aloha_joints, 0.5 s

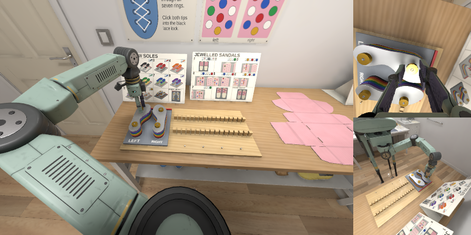R joints -73 111 87 92 69 92 -122, 707 219 95, 0 0 -100, 98 21 0, 34. Torso joints 584. Base. Head 3 45. Camera 238 4 496, 71 4 -71, 5 -100 0
[-1.273, 1.940, 1.516, 1.602, 1.201, 1.610, -2.132, 0.28, 0.584, 0.000, 0.000, 0.000, 0.051, 0.785]

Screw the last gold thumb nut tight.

[-1.273, 1.968, 1.544, 1.601, 1.174, 1.585, -2.905, 0.00, 0.584, 0.000, 0.000, 0.000, 0.050, 0.785]
